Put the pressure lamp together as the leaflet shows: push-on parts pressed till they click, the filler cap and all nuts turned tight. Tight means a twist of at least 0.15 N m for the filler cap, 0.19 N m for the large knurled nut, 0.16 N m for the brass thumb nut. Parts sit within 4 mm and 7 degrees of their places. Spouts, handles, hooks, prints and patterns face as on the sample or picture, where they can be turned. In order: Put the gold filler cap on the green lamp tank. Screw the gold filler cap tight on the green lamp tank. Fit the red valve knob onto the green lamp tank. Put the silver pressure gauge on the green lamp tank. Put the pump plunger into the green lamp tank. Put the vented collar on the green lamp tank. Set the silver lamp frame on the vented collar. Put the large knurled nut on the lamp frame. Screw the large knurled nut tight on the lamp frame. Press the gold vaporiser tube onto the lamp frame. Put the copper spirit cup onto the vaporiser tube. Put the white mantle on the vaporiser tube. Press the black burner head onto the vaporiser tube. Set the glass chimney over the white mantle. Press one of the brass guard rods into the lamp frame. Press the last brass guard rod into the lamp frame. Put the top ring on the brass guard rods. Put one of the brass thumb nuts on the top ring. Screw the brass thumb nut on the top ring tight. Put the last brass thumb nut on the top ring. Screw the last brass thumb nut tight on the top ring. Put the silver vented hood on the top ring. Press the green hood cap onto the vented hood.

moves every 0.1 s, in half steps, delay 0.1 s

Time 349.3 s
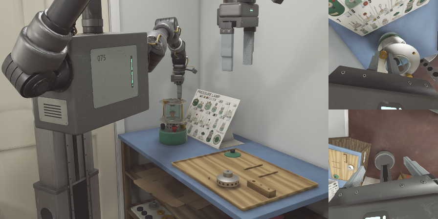C513 R538527447500600500448500415110e473462450 L517603744500600501486501401023e501510679

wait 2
L500502500500500500506
hold
L500504500500502500500
L500506500500506500500
L500506500500524500500
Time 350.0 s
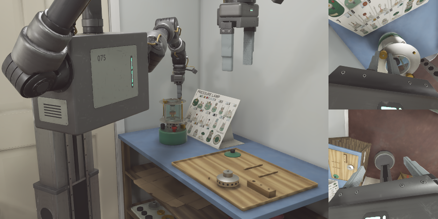C513 R538527447500600500448500415110e473462450 L517603744500600501485501401023e501510679

L500506500500538500500
L500506500500532500500
hold
hold
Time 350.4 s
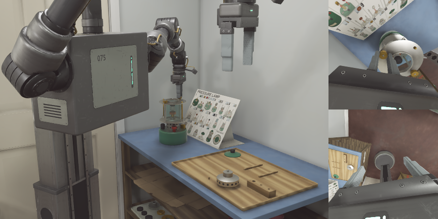C513 R538527447500600500448500415110e473462450 L517604744501600501467501406023e502509678

L501506499500526500500
L501506499500544500500
L500506500499536501500
L500506500497518500500
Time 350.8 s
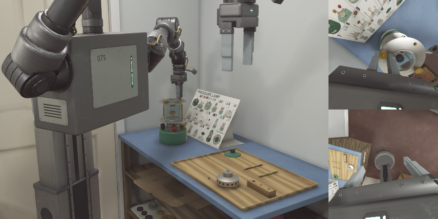C513 R538527447500600500448500415110e473462450 L517604744501600501453502412023e502509678

hold
L501506499500502500500
hold
hold
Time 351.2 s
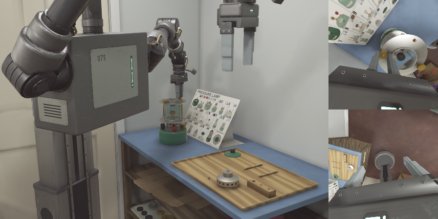C513 R538527447500600500448500415110e473462450 L517604744501600500447501416023e502510678

hold
L501506499500524500500
L500506500500542500500
L500504500500536500500
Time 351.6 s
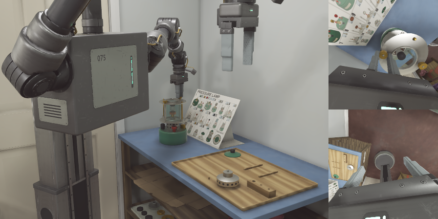C513 R538527447500600500448500415110e473462450 L517604744501600501435501424024e503510678

L501504499
L501504499499506501500
hold
hold
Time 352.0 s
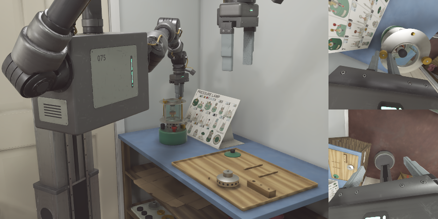C513 R538527447500600500448500415110e473462450 L517604744501600501430501428023e503510678

hold
L501504499500500500510
hold
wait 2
L500494500500500500516
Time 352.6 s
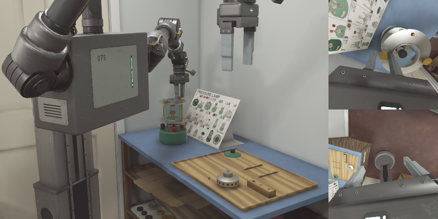C513 R538527447500600500448500415110e473462450 L517604744501600500430501429033e503510678

L500482500
L499466501
L497452500
L499452499
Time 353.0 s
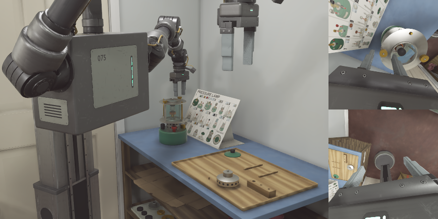C513 R538527448500600500448500415110e473462450 L517600744501600500430501429049e503508678

L499460499
L501476499
hold
hold
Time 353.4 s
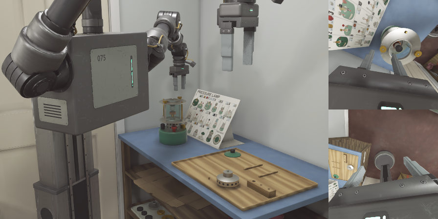C513 R538527447500600500448500415110e473462450 L517593744501600500430501429049e503502676

L499500501
hold
hold
hold
R500498500
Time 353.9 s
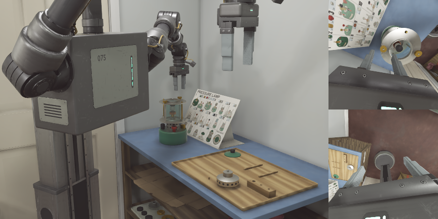C513 R538527447500600500448500415110e473462450 L517593744501600500430501429049e503502676

R500490500e500490500 L500502500e494496503
R500480500e500480500 Le494492506
R499472499e500472497 Le499490507
R499468499e500468497 Le503488506
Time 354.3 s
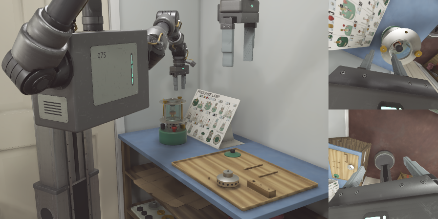C513 R538524447500600500448500415110e473460450 L517593744501600500430501429049e502502677

R500466500e500464500 Le502488507
R500466500e500464500 Le502488507
R500468500e500468500 L500500500e503490506
R500474500e501474499 Le502490504
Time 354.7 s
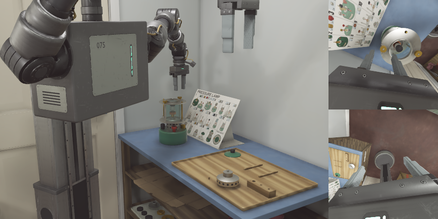C513 R538517447500600500448500415110e473453450 L517593744501600500430501429049e502499678

R499484499e500484500 L500498500
Re500494500
hold
hold
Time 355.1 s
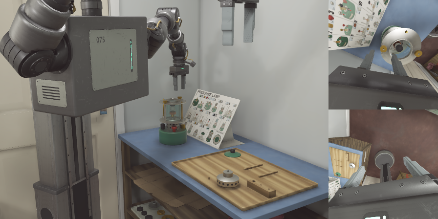C513 R538514447500600500448500415110e473449450 L517593744501600500430501429049e502498679

L504504482
L510510460
L518518432
L524524407
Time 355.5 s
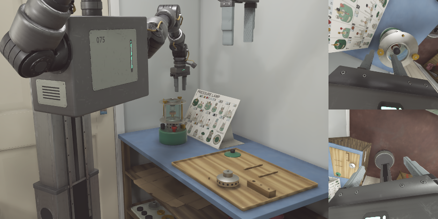C513 R538514448500600500448500415110e473449450 L519594739501600500430501429049e503495678

L528530389
L532534376
L533536372
L533538372
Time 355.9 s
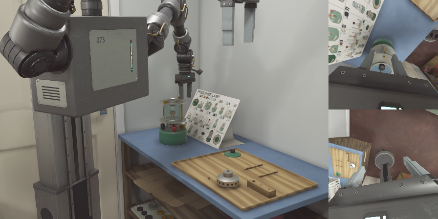C513 R538514447500600500448500415110e473449450 L525601716501600501430501429049e509484672

L533538372
L533536372e515494493
L533536372499498501500
L533536375
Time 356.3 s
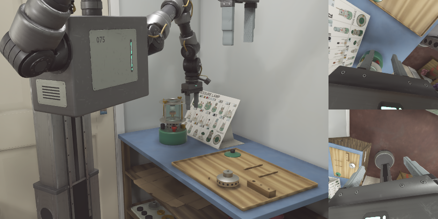C513 R538514447500600500448500415110e473449450 L532609690501600501430501429049e514481669

L532538373
L533538375
L535538373
L533536375
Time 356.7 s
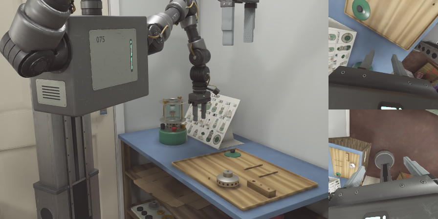C513 R538514447500600500448500415110e473449450 L540617661500600501430500428049e522488669

L533536375
L533536375
L533536375
L533536372
